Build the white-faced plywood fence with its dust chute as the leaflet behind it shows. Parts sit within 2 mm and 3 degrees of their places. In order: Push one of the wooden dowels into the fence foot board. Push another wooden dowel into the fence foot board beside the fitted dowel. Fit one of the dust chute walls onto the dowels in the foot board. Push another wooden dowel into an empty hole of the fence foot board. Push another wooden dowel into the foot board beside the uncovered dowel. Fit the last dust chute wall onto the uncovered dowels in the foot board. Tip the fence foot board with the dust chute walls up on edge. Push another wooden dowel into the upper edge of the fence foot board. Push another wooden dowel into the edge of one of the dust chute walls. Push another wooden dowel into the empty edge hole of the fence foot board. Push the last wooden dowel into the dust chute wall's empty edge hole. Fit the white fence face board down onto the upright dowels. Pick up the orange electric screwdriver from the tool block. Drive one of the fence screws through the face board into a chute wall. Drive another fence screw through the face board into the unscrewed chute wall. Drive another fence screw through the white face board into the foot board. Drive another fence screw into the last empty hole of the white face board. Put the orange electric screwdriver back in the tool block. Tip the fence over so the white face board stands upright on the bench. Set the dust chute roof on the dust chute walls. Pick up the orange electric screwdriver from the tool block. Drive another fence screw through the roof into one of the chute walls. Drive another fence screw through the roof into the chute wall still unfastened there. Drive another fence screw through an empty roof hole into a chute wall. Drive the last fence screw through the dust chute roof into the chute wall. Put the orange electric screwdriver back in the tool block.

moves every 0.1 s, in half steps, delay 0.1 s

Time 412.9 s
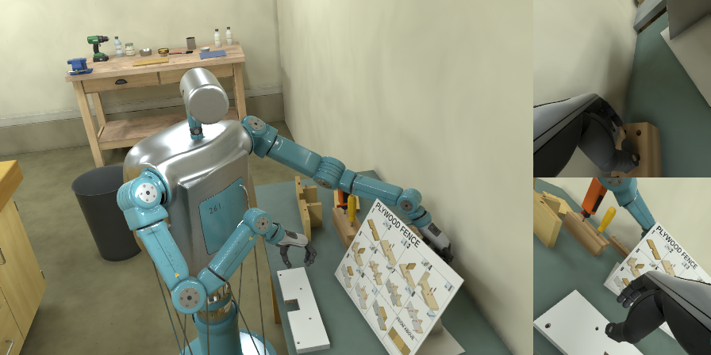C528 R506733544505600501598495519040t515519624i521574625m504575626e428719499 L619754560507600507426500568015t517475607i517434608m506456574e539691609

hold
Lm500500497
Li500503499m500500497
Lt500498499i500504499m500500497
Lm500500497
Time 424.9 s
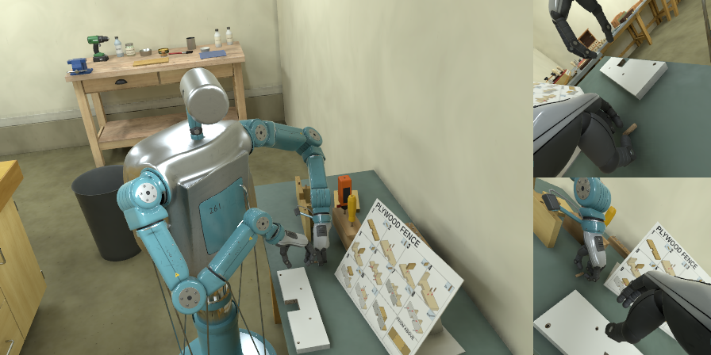C528 R506733544505600501598495519040t515519624i521574625m504575626e428719499 L526762578499600500500500600008t517470607i518437607m506457574e524688669

hold
L500500500
Lt500497500i500502501
Lt500495500i500505501
Li500505500
Li501506500
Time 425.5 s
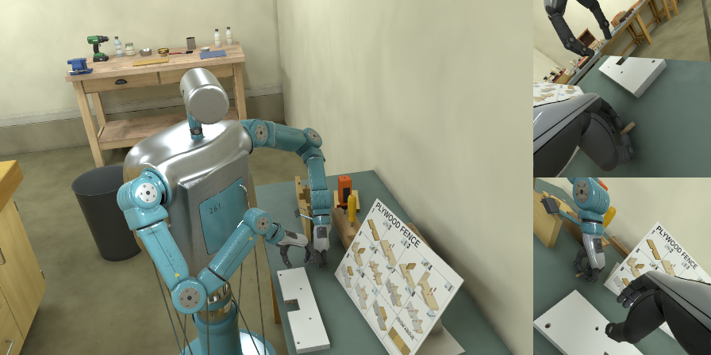C528 R506733544505600501598495519040t515519624i521574625m504575626e428719499 L526763578500600500500500600003t517466607i518439609m506457574e524688669

Li501506500
Lt500499500i501506500
Lt500498500i500506499
Lt500502499i500501499
Lt501499498i501502498m500500499
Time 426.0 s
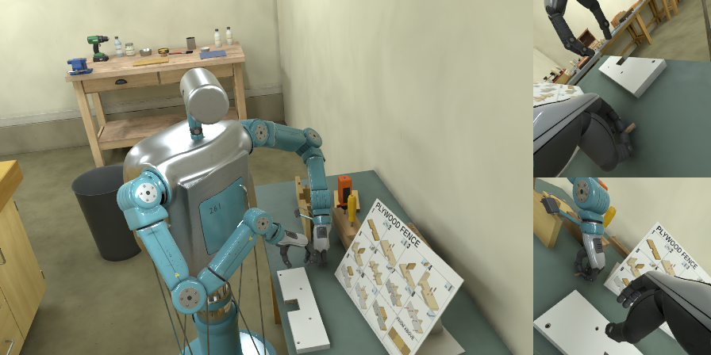C528 R506733544505600501598495519040t515519624i521574625m504575626e428719499 L526763578500600500500500600000t517464607i519446609m506457574e524688669

Lt501498498i501503498m500500497
hold
Lt500497499i500504498m500500497
Lm500500497
Lm500500497
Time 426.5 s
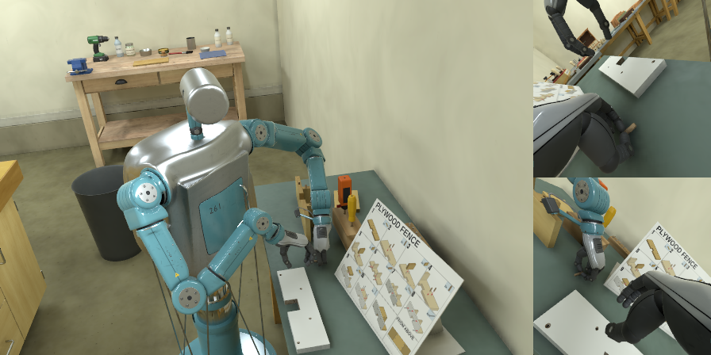C528 R506733544505600501598495519040t515519624i521574625m504575626e428719499 L526763578500600500500500600000t518465606i519447608m506457571e524688669

Lt500496498m500500497
hold
L500498500m500500497
L500490500
L500486500
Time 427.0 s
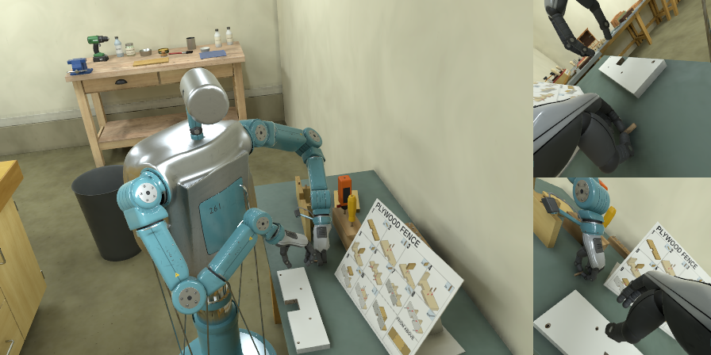C528 R506733544505600501598495519040t515519624i521574625m504575626e428719499 L526763578500600500500500600000t518465606i519447608m506456566e524688669

L500484500m500499498
L500482500
L500478500
L500472500
L500468500
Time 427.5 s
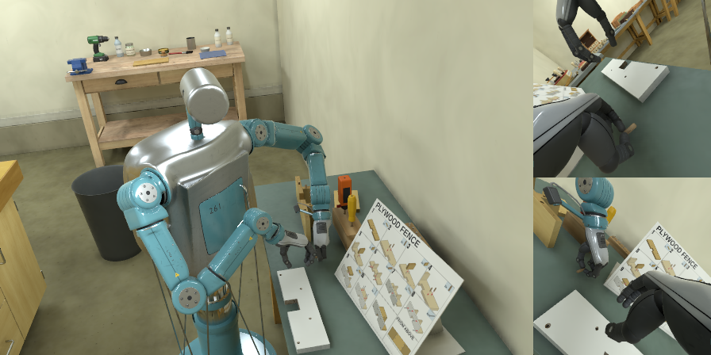C528 R506733544505600501598495519040t515519624i521574625m504575626e428719499 L526758578500600500500500600000t518465606i519447608m506455564e525686670

L500472500
hold
hold
L500500500
hold
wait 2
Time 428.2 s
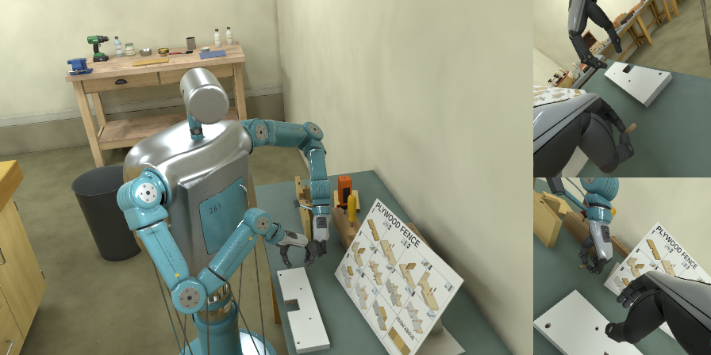C528 R506733544505600501598495519040t515519624i521574625m504575626e428719499 L526753578500600500500500600000t518465606i519447608m506455564e526683671

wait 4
Rt500497501i501504501m500501500
Rt500488502i501514502m500508501
Rt500478501i502521501m501520501
Rt500474498i502526498m502527500
Rt500480497m502523499
hold
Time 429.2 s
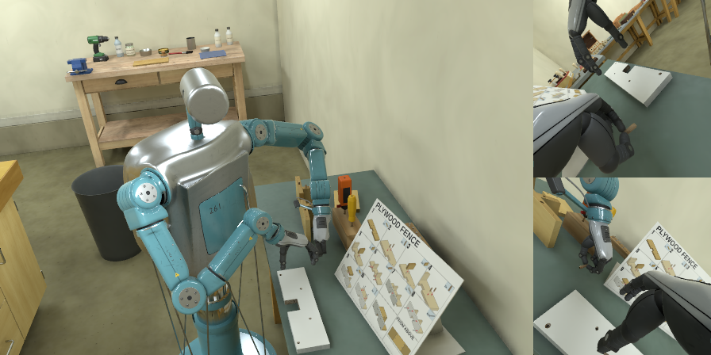C528 R506733544505600501598495519089t515495625i523600626m506598627e428719499 L526753578500600500500500600000t518465606i519447608m506455564e526683671

Ri501503499
hold
R500498500502502501500t500502501i500498501m500498500 L501500498498498501500
R506490493514508502500t500507501i500492501m500493499 L503494490493484509500
R514482487529516502500t500511501i500488501m500489500 L503488480487470517500
R516482486537520502500t500513501i500488500m500488500e489498487 L503484474483462522500
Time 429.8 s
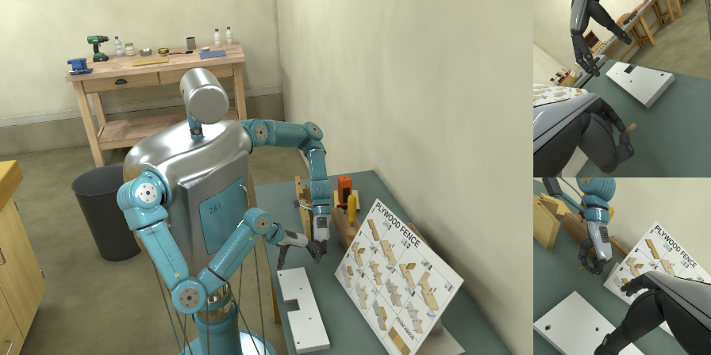C528 R506732543504600505598495517096t515490624i524602625m506603625e428719499 L526753577497600498496502600000t518465606i519447608m506455564e525683671

R516484488539522501500i500490499m500488500e490490470 L503484474483460522500
R517488490537522500500i500489500m500488500e488490468 L503484474483458522500
R519492493539520501500t500503498i500488500m500488500e485500487 L503484474483458522500
R522494496539520501500t500508499i500487500m500488500 L503484474483460522500
R528496497539522501500t500510500i500488500m500488500e487510511 L501484473481460522500
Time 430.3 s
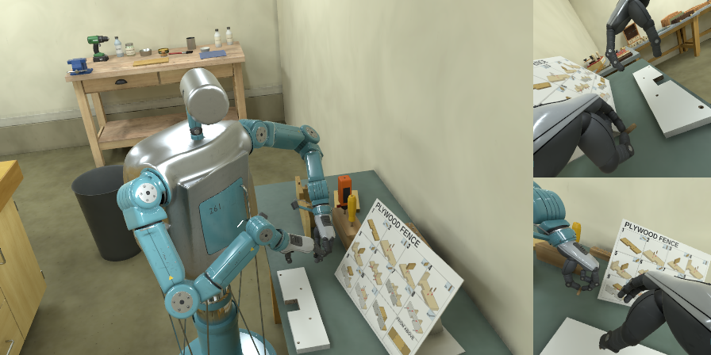C528 R511728542507592538600494496065t515504625i524583625m506584625e425719494 L526748569481596479459511590000t518465606i519447608m506455564e522687672

R531498500537522500500t500511500i500488500m500488500e493504504 L501486473481460522500
R532502503535522499500t500511500i500489500m500488500e493506509 L501486475483458522500
R536506506532520498500t500510500i500495500m500495500e499506512 L501486475483458522500
R539506511525518499500t500511500i500496500m500495500e507502510 L501486475483460522500e451554489
R526504509515510498500t500511500m500497500e509500505 L501486473483460522500e447556483
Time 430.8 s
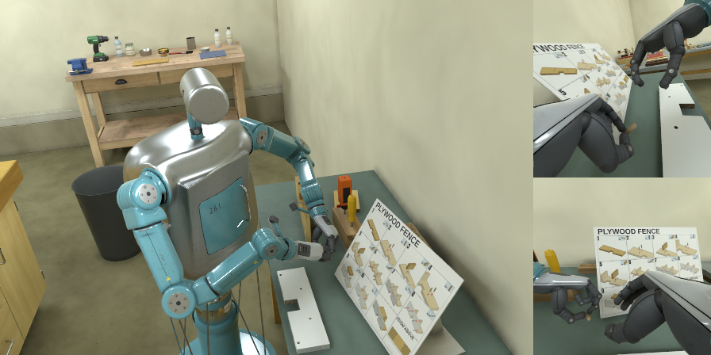C528 R520727543517575564597499475032t515519624i524566625m506567625e423720497 L526744562474586456426512567000t518465606i519447608m506455564e511699672

Rt500503499i500496499m500496499 L501486473483458522500
R500500500t500501500i500499500m500498500 L499486475483458522500
Rt500501500i500499500m500499500 L498486477483462522500
Rt501510498i499496499m500496499 L500492485488474513500
Rt500501500i500501500m501500500
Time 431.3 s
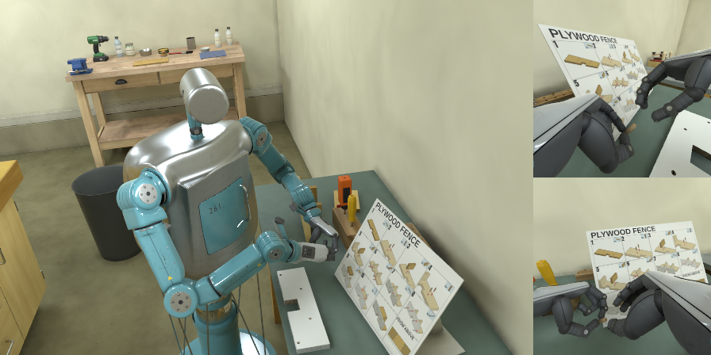C528 R523728544521570568596500471022t515527624i524563625m506563625e424720497 L526740554478572435406502534000t518465606i519447608m506455564e495715665

Rt500503500i500499500m500499500
Rt499498501i501502501m500502501
Ri500501500
Rm500501500
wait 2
R500506508495506496500
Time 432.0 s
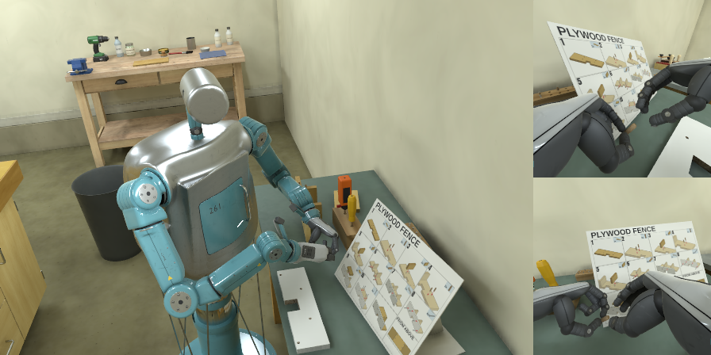C528 R523728544521570568596500471018t515530624i524563625m506563625e424720497 L527739553480570432404501530000t518465606i519447608m506455564e492716663

R499512518491510493500
R500514523490510493500
R501516519490508493500
R503514513
R503512511
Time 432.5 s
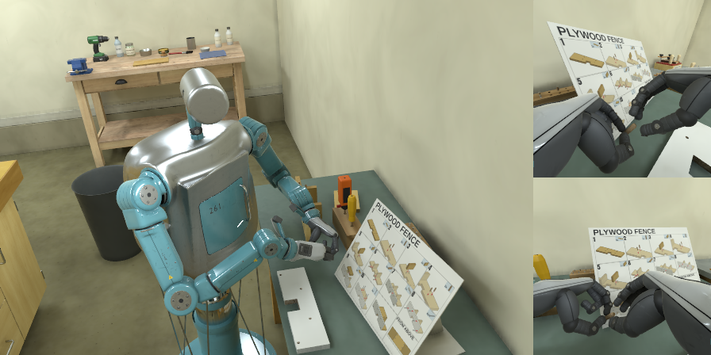C528 R524731548529574561593493464018t515530624i524563625m506563625e422723503 L527739553480570432404501530000t518465606i519447608m506455564e492716663

R504510509
R504510509
hold
hold
hold
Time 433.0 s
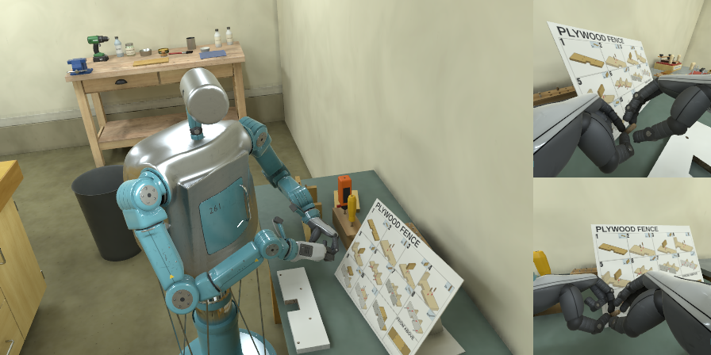C528 R524733550529574561593492464018t515530624i524563625m506563625e422724506 L527739553480570432404501530000t518465606i519447608m506455564e492716663

Rt500505500i500496500m500495500
R500502500
Rt500505500i500496500m500495500
Rt500505500i500496500m500495500
Rt500504500i500496500m500495500
Rt500505500i500496500m500495500
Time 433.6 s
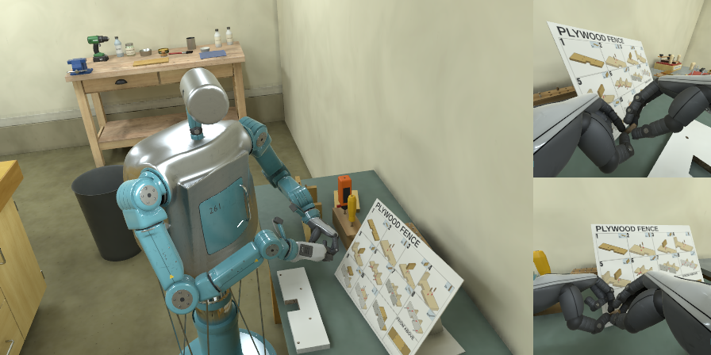C528 R524733550529574561593492464006t515537624i524558625m506556625e422724506 L527739553480570432404501530000t518465606i519447608m506455564e492716663

Rt500505500i500495500m500495500
Rt500499500i500495500
Rt500503499i500499500m500499499
Rt500505498i499500499
Rt501507498i499499499m500499499
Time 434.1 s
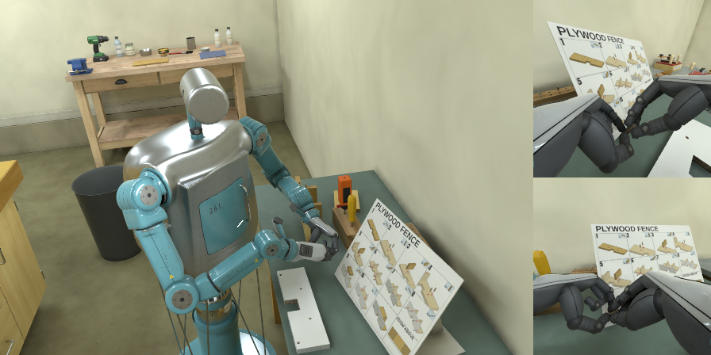C528 R524733550529574561593492464000t515538625i524554626m506552625e422724506 L527739553479570432404501530000t518465606i519447608m506455564e492716663

hold
hold
Lt500498499i501502499
Lt500500501i500501500
Lt500501500i500499500
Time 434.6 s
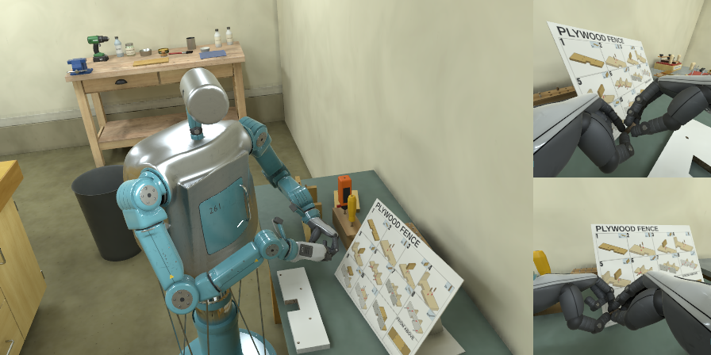C528 R524733550529574561593492464000t515540624i524555626m506552625e422724506 L527739553479570432404501530000t518465606i519447608m506455564e493716663

Lt500502500i499498500
Lt500503500i499497500
Lt500504500i500496500
Lt500507500i499490500m500502503
Lt500504500m500501507
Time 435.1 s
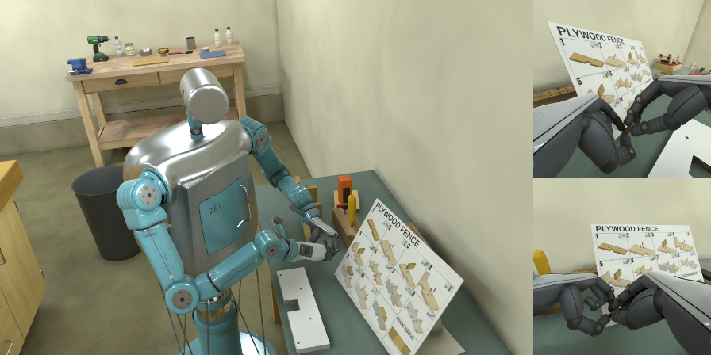C528 R524733550529574561593492464000t515540624i524555626m506552625e422724506 L527739553479570432404501530005t518469606i519443608m506456564e492716663

Lt500501500m500501507
Lm500500506
Lm500499504
hold
hold
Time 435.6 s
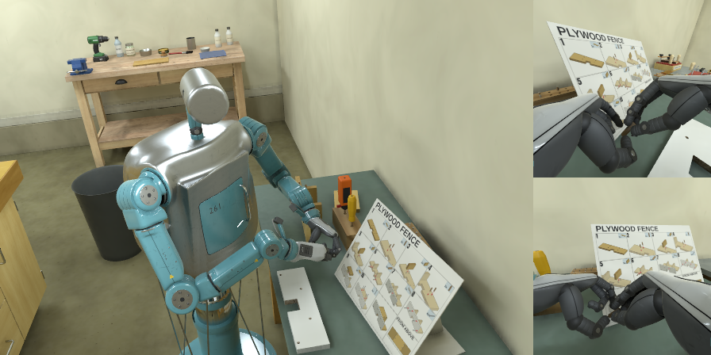C528 R524733550529574561593492464000t515540624i524555626m506552625e422724506 L527739553479570432404501530010t518471606i518435608m506457573e492716663

R496490493 L504496514m500500501
R492482485 L510494530
R491478481 L515492537
R492480483 L513492535
R496486491i499497499 L509496521
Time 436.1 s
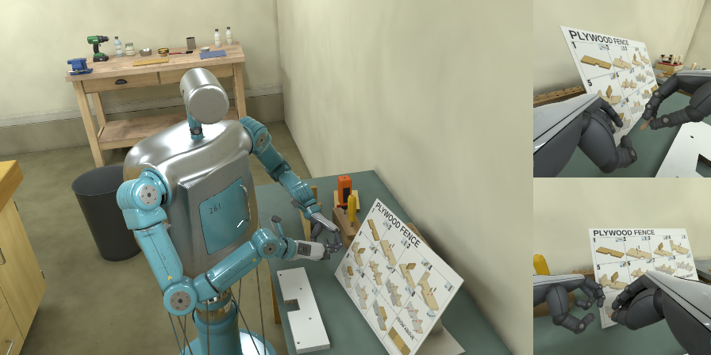C528 R523730547529574561593492464000t515540624i524555626m506552625e422724503 L529738559480570432404501530010t518471606i518435608m506456574e493713668

R499494496t500503500
hold
L500500500
hold
Lt500501501i500499502m500500501
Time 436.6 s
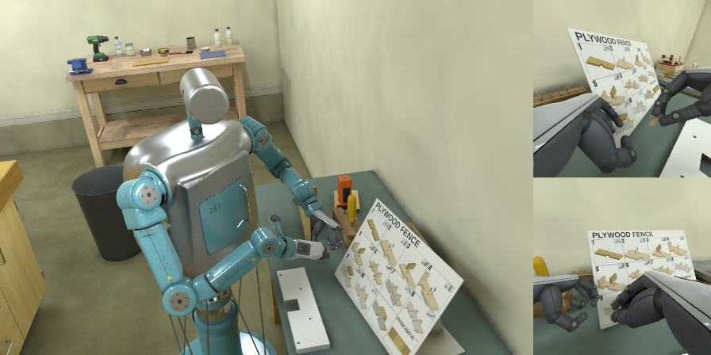C528 R522729546529574561593492464000t515540625i524555626m506552625e422723502 L530738561480570432404501530010t518471606i518435608m506456574e494710671

Lt500507509i499491510m499499511
Lt501522517i501476517m498491532
Lt500533516i503467514m499462547
Lt498533508i506471505m501439538
Lt497520500i506485499m502450518
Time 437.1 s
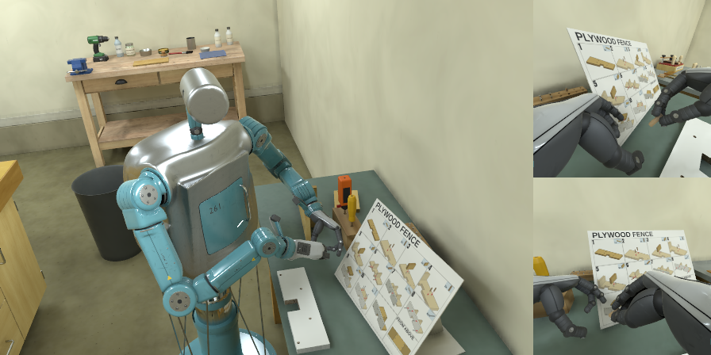C528 R522729546529574561593492464000t515540625i524555626m506552625e422723502 L530738561480570432404501530062t518497625i519404626m504436617e494710671

Lt498510498i504494498m502470502
Lt499503499
hold
Li500499500
hold
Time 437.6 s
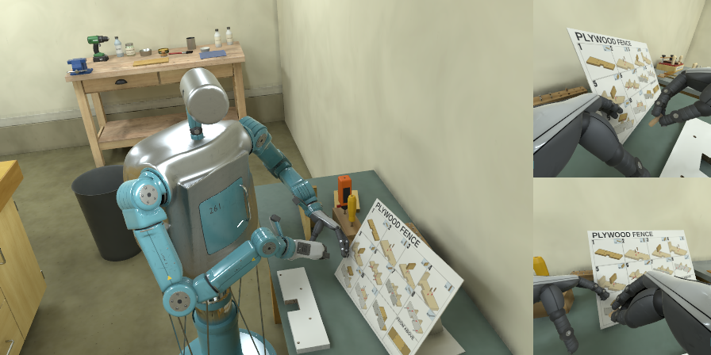C528 R522729546529574561593492464000t515540625i524555626m506552625e422723502 L530738561480570432404501530096t515512623i524394624m506394625e494710671

hold
hold
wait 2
R500480500 L510472503
R500462500e520484479 L520442503
R500452500e526476466 L532418505e564462507
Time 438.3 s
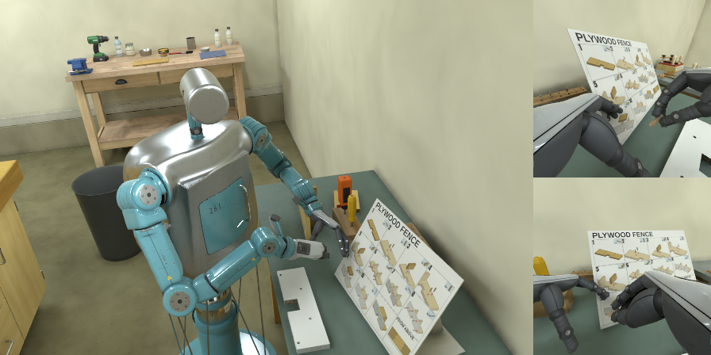C528 R522727546529574561593492464000t515540625i524555626m506552625e422723502 L530736561480570432404501529096t515512623i524394624m506394625e495709671

R500458500e524480473 L540406505
R500472500 L545400508
L549402510
Rt500504498m500499500 L554404509
L556406507
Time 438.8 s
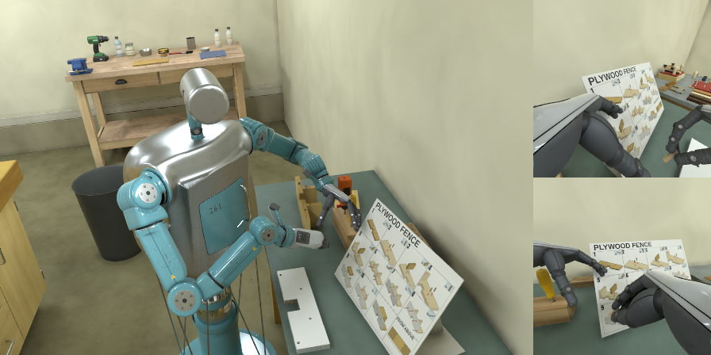C528 R522719546529574560593492464000t515540625i524555626m506552625e427719497 L541711563479571432404501530096t515512623i524394624m506394625e513697673

L557404505
L555406505
L546420505
L534438503
L518464503
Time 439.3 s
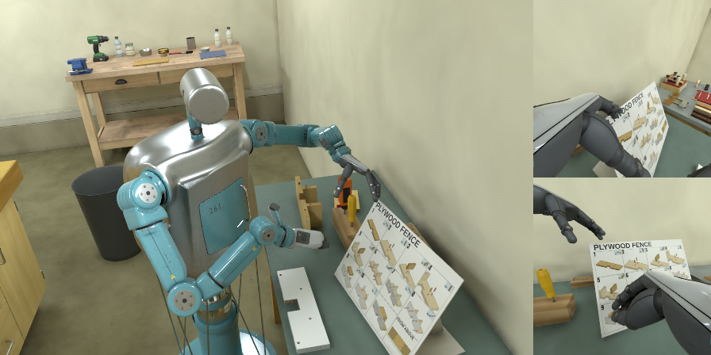C528 R522719546529574561593492464000t515540624i524555626m506552625e427719497 L555687565479571432404501530096t515512623i524394624m506394625e526681671

L506486500
hold
hold
hold
B499502503
